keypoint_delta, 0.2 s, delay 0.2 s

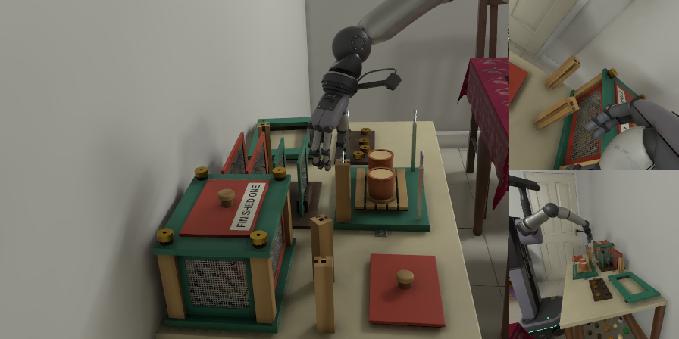R 99 459 959, -1 100 1, -61 0 -79, 41, tips 12 12 105, 20 66 106, 5 67 106, -8 34 55. Base. Camera 661, -4 44 90, 100 9 0

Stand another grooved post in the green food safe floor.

R476508427519500487482500514t500500500i500500500m500500500r500500499 B500500500
